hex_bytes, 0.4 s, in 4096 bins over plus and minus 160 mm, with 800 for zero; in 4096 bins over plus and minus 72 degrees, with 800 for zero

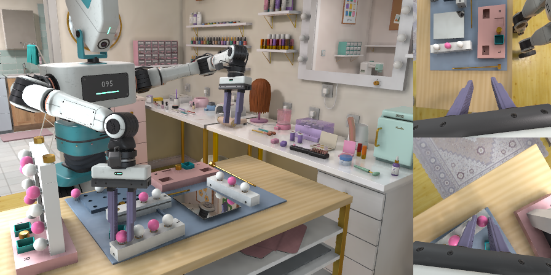R -197 445 744, -1 98 -18, -100 0 8, 27. L 99 298 1329, -8 97 -23, -69 12 72, 47. Base. Camera 503, 0 27 96, 100 -1 0

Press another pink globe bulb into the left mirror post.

8148027947FF807809AB7800800800800800800A24800800800
